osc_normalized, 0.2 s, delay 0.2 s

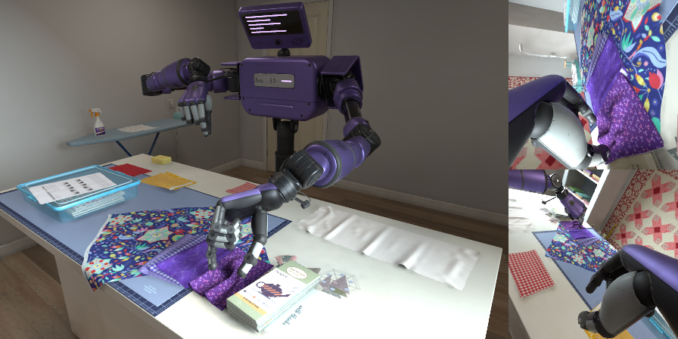R 581 -83 244, 0 18 -98, 88 46 8, 25, tips 26 46 218, 37 118 220, 3 76 129, -17 70 116, -37 68 104. L 1127 544 51, 68 20 -71, -31 95 -3, 35, tips 26 -40 218, 27 -125 219, 11 -76 130, -17 -70 116, -38 -68 104. Camera 1711 1101 591, -74 -59 -32, -62 79 -2

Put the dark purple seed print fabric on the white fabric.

[0.000, 0.000, 0.000, 0.000, 0.000, 0.000, 0.71, 0.000, 0.000, 0.000, 0.000, 0.000, 0.000, 0.000, 0.000, 0.000, 0.000, 0.000, 0.000, 0.000, 0.000, 0.000, 0.004, -0.030, 0.016, -0.040, 0.060, 0.219, 0.67, -0.005, 0.010, 0.000, -0.005, -0.011, 0.001, 0.000, 0.000, 0.000, 0.000, 0.000, 0.000, 0.000, 0.000, 0.000]
